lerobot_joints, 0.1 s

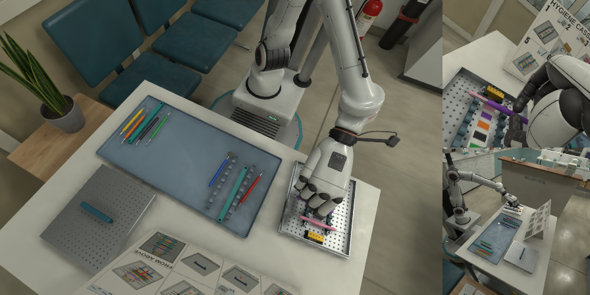R joints -42 1 112 -71 43 70, 588 319 55, 28 1 -96, 96 2 28, 0, tips 24 54 154, 26 79 157, 9 64 89, -14 60 80, -31 60 72. Torso joints 256. Base. Camera 853 142 682, -43 -18 -88, -45 89 4
{"j1.pos": -41.6, "j2.pos": 1.3, "j3.pos": 112.4, "j4.pos": -70.7, "j5.pos": 42.6, "j6.pos": 69.9, "grip.pos": 0, "thumb_x.pos": 24.4, "thumb_y.pos": 53.5, "thumb_z.pos": 154.5, "index_x.pos": 25.9, "index_y.pos": 78.7, "index_z.pos": 156.9, "middle_x.pos": 9.4, "middle_y.pos": 63.9, "middle_z.pos": 89.3, "ring_x.pos": -14.2, "ring_y.pos": 60.2, "ring_z.pos": 79.8, "little_x.pos": -31.4, "little_y.pos": 59.5, "little_z.pos": 71.9, "t1.pos": 255.7, "forward.pos": 0.0, "left.pos": 0.0, "turn_left.pos": 0.0}

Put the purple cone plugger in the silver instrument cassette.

{"j1.pos": -43.6, "j2.pos": 4.6, "j3.pos": 111.3, "j4.pos": -77.9, "j5.pos": 41.9, "j6.pos": 78.5, "grip.pos": 0, "thumb_x.pos": 25.3, "thumb_y.pos": 60.0, "thumb_z.pos": 151.4, "index_x.pos": 26.9, "index_y.pos": 72.1, "index_z.pos": 153.6, "middle_x.pos": 9.4, "middle_y.pos": 64.1, "middle_z.pos": 89.4, "ring_x.pos": -14.8, "ring_y.pos": 59.8, "ring_z.pos": 80.4, "little_x.pos": -30.9, "little_y.pos": 59.5, "little_z.pos": 71.8, "t1.pos": 255.7, "forward.pos": -0.2, "left.pos": 0.0, "turn_left.pos": 0.0}
